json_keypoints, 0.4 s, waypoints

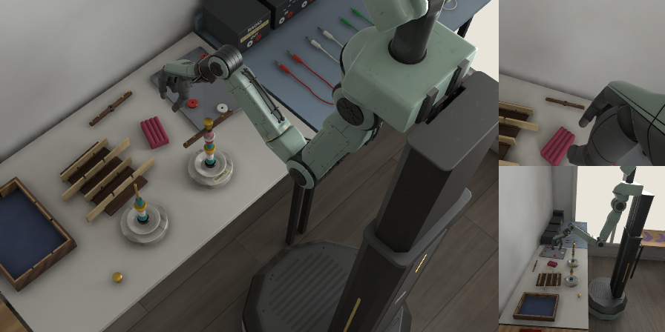R 622 101 177, 4 38 -93, 99 -12 0, 21, tips 20 28 148, 20 84 150, 8 52 89, -13 49 80. Base. Camera -325 785 1726, 35 -38 -85, -71 -70 2
{"arm": {"points": [617.4, 55.7, 288.6, 602.0, 103.1, 177.6, 642.5, 98.3, 177.4], "thumb": [19.8, 28.4, 148.5], "index": [19.6, 84.2, 150.3], "middle": [8.4, 52.4, 88.9], "ring": [-13.5, 48.7, 79.5]}, "base": [0.0, 0.0, 0.000]}

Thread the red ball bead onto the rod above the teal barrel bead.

{"arm": {"points": [680.3, -60.6, 252.2, 663.1, -23.1, 137.7, 703.7, -26.6, 137.7], "thumb": [19.6, 28.4, 148.5], "index": [19.8, 83.5, 150.2], "middle": [8.3, 52.5, 89.1], "ring": [-13.5, 48.8, 78.9]}, "base": [0.0, 0.0, 0.001]}
